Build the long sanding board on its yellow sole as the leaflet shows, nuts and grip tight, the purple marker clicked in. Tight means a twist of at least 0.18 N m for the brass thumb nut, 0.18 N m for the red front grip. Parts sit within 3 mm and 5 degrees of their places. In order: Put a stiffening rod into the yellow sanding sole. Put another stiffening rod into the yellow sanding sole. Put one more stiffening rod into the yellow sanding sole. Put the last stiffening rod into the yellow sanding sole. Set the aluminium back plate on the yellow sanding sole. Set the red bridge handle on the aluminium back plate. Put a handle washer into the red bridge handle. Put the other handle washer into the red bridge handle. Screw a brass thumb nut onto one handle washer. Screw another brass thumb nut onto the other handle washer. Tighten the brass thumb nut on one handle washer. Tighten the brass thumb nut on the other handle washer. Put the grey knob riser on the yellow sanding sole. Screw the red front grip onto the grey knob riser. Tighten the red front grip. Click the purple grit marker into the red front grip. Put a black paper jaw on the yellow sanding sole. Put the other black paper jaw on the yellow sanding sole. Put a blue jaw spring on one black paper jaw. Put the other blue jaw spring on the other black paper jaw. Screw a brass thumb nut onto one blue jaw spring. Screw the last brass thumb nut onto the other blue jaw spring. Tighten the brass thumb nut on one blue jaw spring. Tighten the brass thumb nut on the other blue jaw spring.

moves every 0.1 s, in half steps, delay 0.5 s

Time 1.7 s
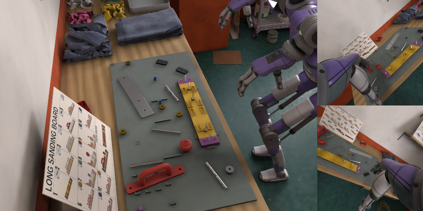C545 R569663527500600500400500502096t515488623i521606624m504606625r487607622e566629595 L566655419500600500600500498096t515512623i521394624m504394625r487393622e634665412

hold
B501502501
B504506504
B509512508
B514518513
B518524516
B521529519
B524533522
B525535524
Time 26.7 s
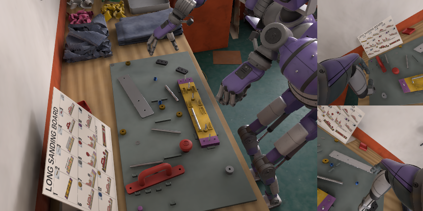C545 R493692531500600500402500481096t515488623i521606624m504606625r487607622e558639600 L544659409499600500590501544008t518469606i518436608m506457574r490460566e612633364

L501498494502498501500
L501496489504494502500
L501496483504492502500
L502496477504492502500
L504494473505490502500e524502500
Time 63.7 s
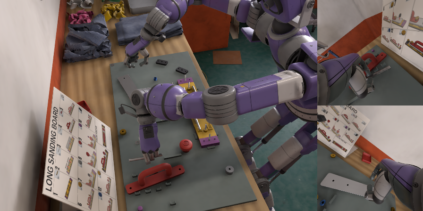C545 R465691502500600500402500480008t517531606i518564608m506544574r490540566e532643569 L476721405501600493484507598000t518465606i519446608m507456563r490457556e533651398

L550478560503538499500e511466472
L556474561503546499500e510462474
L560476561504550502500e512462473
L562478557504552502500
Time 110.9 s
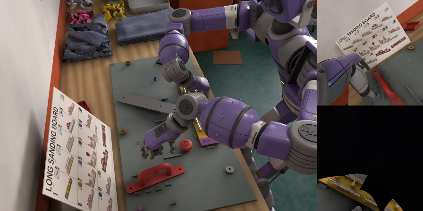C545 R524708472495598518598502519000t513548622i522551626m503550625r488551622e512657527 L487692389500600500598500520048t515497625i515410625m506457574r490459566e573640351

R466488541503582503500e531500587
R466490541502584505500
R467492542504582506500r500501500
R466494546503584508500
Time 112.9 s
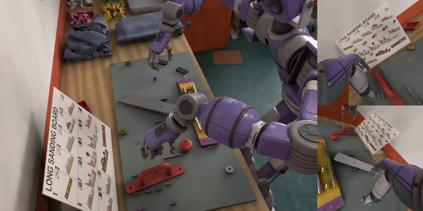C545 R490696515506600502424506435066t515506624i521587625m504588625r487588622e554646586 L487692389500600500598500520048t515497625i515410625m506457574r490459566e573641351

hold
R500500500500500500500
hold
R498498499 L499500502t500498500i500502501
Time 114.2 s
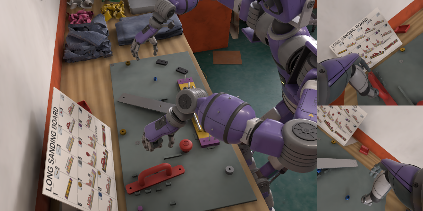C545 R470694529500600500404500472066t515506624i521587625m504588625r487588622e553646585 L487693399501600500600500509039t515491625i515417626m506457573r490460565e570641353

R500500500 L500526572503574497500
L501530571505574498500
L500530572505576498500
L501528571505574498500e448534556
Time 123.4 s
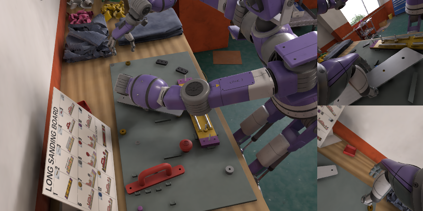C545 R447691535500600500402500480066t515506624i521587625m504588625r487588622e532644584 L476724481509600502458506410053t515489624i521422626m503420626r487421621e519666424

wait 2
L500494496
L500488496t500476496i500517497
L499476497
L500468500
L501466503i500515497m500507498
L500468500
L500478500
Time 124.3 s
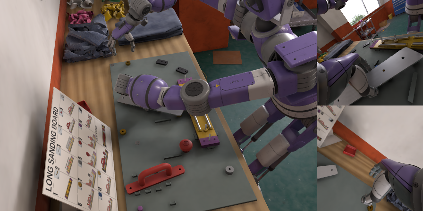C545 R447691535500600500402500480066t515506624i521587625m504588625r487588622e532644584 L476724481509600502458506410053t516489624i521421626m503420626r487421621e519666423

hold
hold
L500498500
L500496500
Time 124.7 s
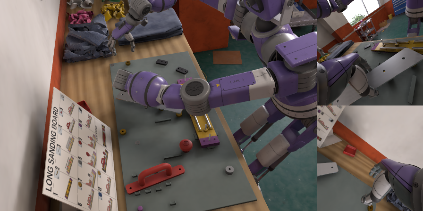C545 R447691535500600500402500480066t515506624i521587625m504588625r487588622e532644584 L476718480509600502458506410052t515490624i521423625m504422625r487422621e519664422

L504488500500494500500
L510478498500486500500e501488459
L518474495500476500500e506488434
L525476494500468500500e512490422
L531480494500460500500e516492417
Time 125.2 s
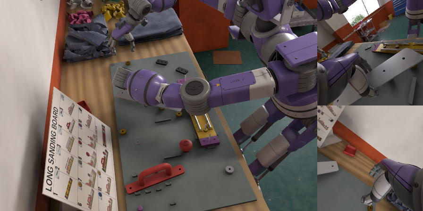C545 R447691535500600500402500480066t515506624i521587625m504588625r487588622e532644584 L476717480509600502458506410052t515490624i521423625m504422625r487422621e519663421

L533482495501458498500e520488423
L534486493499458497500e521484430
L532486493498458499500e522480437
L534488493500456500500e521474444
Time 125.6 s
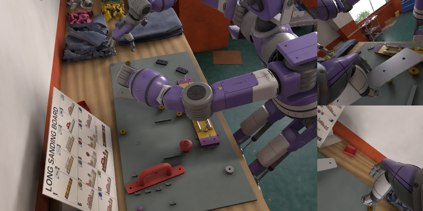C545 R447691535500600500402500480066t515506624i521587625m504588625r487588622e532644584 L478713480509600503469505405052t515490624i521423625m504422625r487422621e519661413

L533488495500458500500e520466452
L536490494499456497500e519464458
L534492493499456497500e514462469
L533492495500458500500
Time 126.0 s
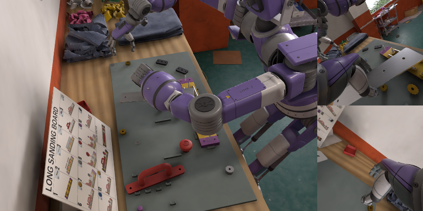C545 R447692535500600500402500480066t515506624i521587625m504588625r487588622e532644584 L485710479508600504499504400052t515490624i521423625m504422625r487422621e523659397

L534494493498458499500
L533490495498456499500
L533494495498456499500
L533496495498456499500
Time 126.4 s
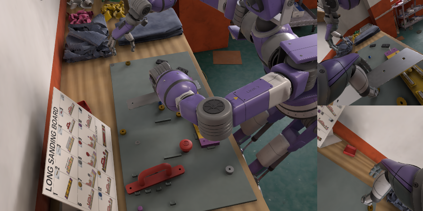C545 R447691535500600500402500480066t515506624i521587625m504588625r487588622e532644584 L492708477507600506531504405052t515490624i521423625m504422625r487422621e528652387

L533496495498456499500
L533494495497456501500
L533494495497456501500
L533496495497456501500
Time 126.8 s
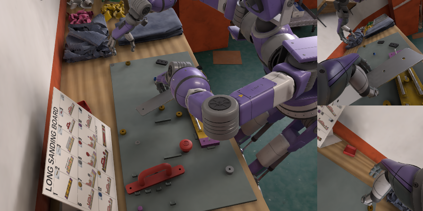C545 R447691535500600500402500480066t515506624i521587625m504588625r487588622e532644584 L499706476504600506558503419052t515490624i521423625m504422625r487422621e530646382

L533498495497456501500
L535498496497456501500
L535500496498458499500e478506547
L535502496497456501500e475506555
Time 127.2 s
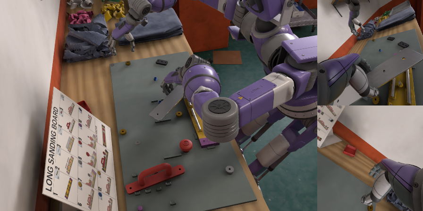C545 R447691535500600500402500480066t515506624i521587625m504588625r487588622e532644584 L506706475502600506581502442052t515490624i521423625m504422625r487422621e530648382

L533504495496456500500e475512559
L533504495496458500500e477518560
L532506497496460500500e478506563
L526508496496466500500e482490558
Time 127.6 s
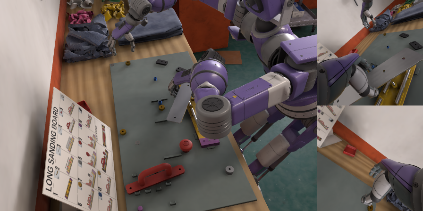C545 R447691535500600501402500480066t515506624i521587625m504588625r487588622e532644584 L513705474499600505595502470052t515490624i521423625m504422625r487422621e527651388

L519510498496474498500e487482547
L512518497498484499500e492484532
L507520499e496490518
L503512499498498499500e498496508
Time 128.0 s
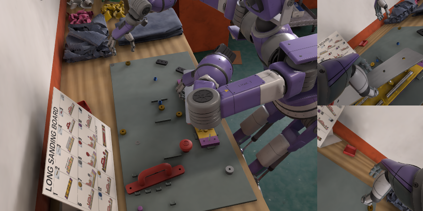C545 R447692535500600501402500480066t515506624i521587625m504588625r487588622e532644584 L520706473497600503600503501052t515490624i521423625m504422625r487422621e522654399

L500504500e499500502
Le499496502
hold
hold
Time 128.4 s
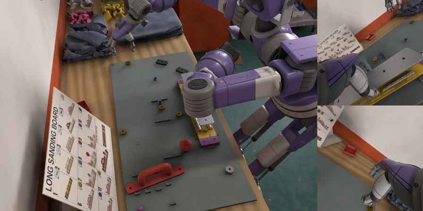C545 R447691535500600501402500480066t515506624i521587625m504588625r487588622e532644584 L523709472496600501598503517052t515490624i521423625m504422625r487422621e519652408

L501500498
L501504498498500499500e499488506
L501510498t499474496i499515497m501507499r501504500e499484511
L500512500e498486508
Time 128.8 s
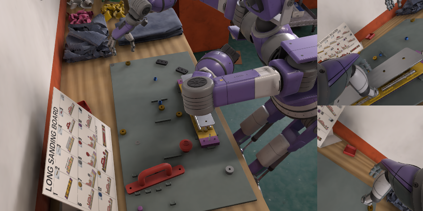C545 R447692535500600501402500480066t515506624i521587625m504588625r487588622e532644584 L523711472497600501598503518052t515490624i521423625m504422625r487422621e519651409

L500512500e499494506
L500512500e500502504
Le500504500
hold
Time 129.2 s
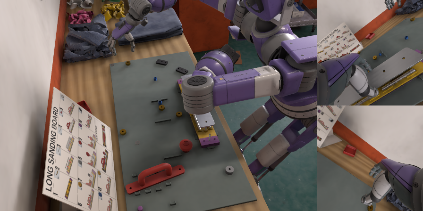C545 R447691535500600501402500480066t515506624i521587625m504588625r487588622e532644584 L523711472497600500598503518052t515490624i521423625m504422625r487422621e519650410

hold
hold
L500508500
L500518500t501474496r500504499
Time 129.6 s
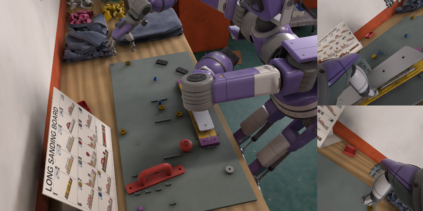C545 R447691535500600500402500480066t515506624i521587625m504588625r487588622e532644584 L523714472497600500598503518052t514490624i521423625m504422626r488423622e518649411

L500522500
L502524501
L503528499
L503520499t502479496i499519496m500512497r500503500
hold
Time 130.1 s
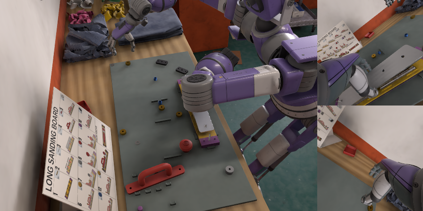C545 R447691535500600501402500480066t515506624i521587625m504588625r487588622e532644584 L523716472497600500598503518052t514490624i521423625m504422626r488424622e518650411

Lt501484498m500510498r500506499
L501502498
Lr500507499
L501502498500498500500t501487499i500512498m500506499r500505500
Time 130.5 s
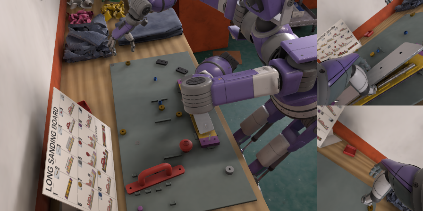C545 R447691535500600500402500480066t515506624i521587625m504588625r487588622e532644584 L523720472497600500598503518040t515480623i521426625m505424625r488423621e519653412

Lt500495499i500504499m500502499r500501500
Lt500499500i500499500m500499500r500499500
Lt500500499i500498500m500498500r500498500
Lt500501500i500498500m500497500r500498500
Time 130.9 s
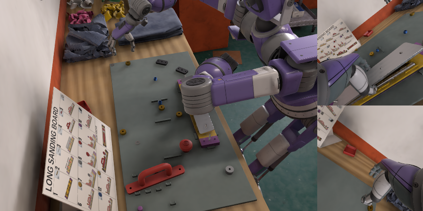C545 R447691535500600500402500480066t515506624i521587625m504588625r487588622e532644584 L523720472497600500598503517039t515481623i520427625m504426625r488424621e519653411

L500500500t500501500i500498500m500497500r500498500
Lt500505500i500494500m500493499r500495500
Lt500511501i500488500m500488500r500491500
Lt500512501i500487500
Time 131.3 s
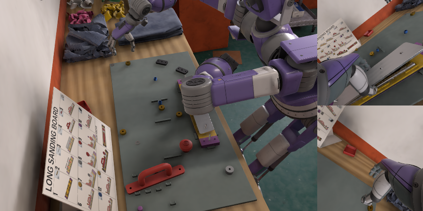C545 R447691535500600500402500480066t515506624i521587625m504588625r487588622e532644584 L523721472497600500598503518043t515483623i520425625m504425625r488422621e519653411

Lt500510500i500493500m500495500
Lt500502500i500499500r500499500
Lt500497500i500502500
hold
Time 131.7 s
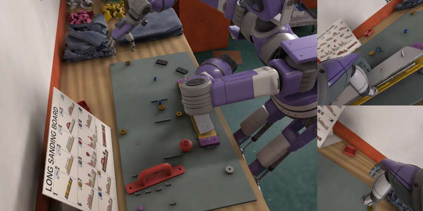C545 R447691535500600501402500480066t515506624i521587625m504588625r487588622e532644584 L523721472497600500598503518052t515488623i520420625m504420625r488418621e519654412

hold
hold
hold
hold
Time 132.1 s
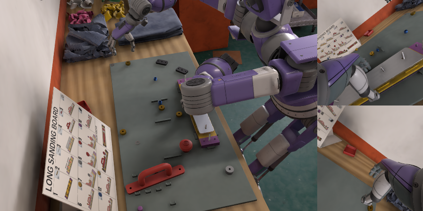C545 R447691535500600500402500480066t515506624i521587625m504588625r487588622e532644584 L523721472497600500598503518071t515498624i521411625m504412625r488412621e519654412

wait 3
L500482500e499482502
L500462500
L496450498
L490448493500502500500
L469454477500510500500
L447464456498516499500
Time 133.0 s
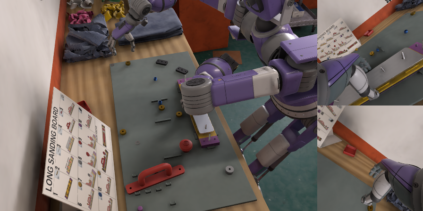C545 R447691535500600500402500480066t515506624i521587625m504588625r487588622e532644584 L523720472497600500598503518067t515494624i520412625m504412625r488412621e519654412

L434470433498524499500e547452378
L430474417500532500500e570456361
L431478409500536500500e588466360
Re498494499 L434482408500536500500e596482377
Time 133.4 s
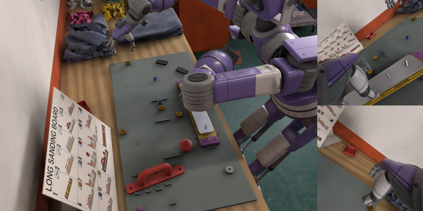C545 R447691535500600500402500480066t515506624i521587625m504588625r487588622e532644584 L522710471497600500598503517067t515494624i520412625m504412625r488412621e519647409

L436486409500536500500e596490396
Re498500499 L438490406500538500500e593494417
L438488406500538500500
L439490406500538500500
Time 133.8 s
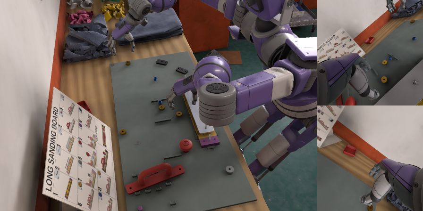C545 R447692535500600500402500480066t515506624i521587625m504588625r487588622e532644584 L508704456497600500600502498067t515494624i521412625m504412625r488412621e528638386

L441492407500540500500
L441492403498540499500
L443494404498540499500
L446494407500540500500
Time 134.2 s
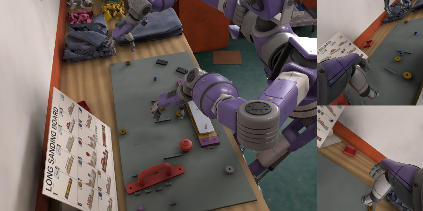C545 R447691535500600500402500480066t515506624i521587625m504588625r487588622e532643584 L495701437498600500596502471067t515494624i521412625m504412625r488412621e548635364

L446496403500540500500
L449498404498542499500
L452502403498544499500
L453504401500544500500
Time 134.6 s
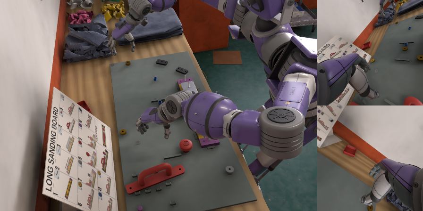C545 R447691535500600500402500480066t515506624i521587625m504588625r487588622e532643584 L483699417499600500584501446067t515494624i521412625m504412625r488412621e559634357

L462506406499540502500
L476510419497536501500
L493516444498526499500
L506522472498514499500
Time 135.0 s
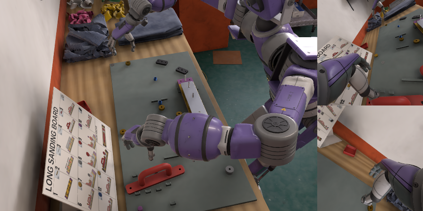C545 R447691535500600501402500480066t515506624i521587625m504588625r487588622e532643584 L472699396500600500564500424067t515494624i521412625m504412625r488412621e557640358

L509518489
hold
hold
hold
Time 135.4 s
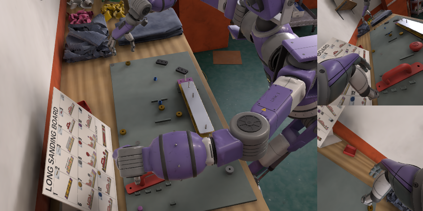C545 R447691535500600501402500480066t515506624i521587625m504588625r487588622e532643584 L465700378500600501541501409067t515494624i521412625m504412625r488412621e545647366

B497498500
B486493500
B472486499
B461480499
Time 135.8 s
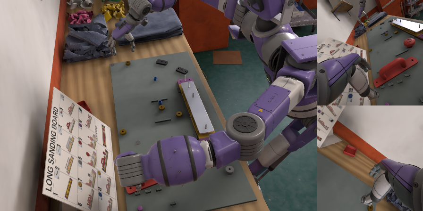C545 R447691535500600501402500480066t515506624i521587625m504588625r487588622e532643584 L467703376500600501537501407067t515494624i521412625m504412625r488412621e543649367

L506492505 B459478499
B467482500
B481490500
hold
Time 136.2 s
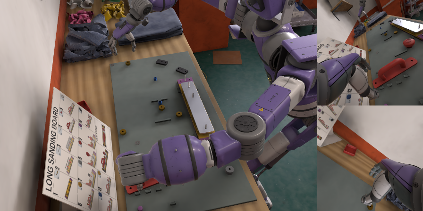C545 R449692536500600501402500480066t515506624i521587625m504588625r487588622e533643585 L469704378501600501538500407067t515494624i521412625m504412625r488412621e545649369

hold
hold
hold
hold
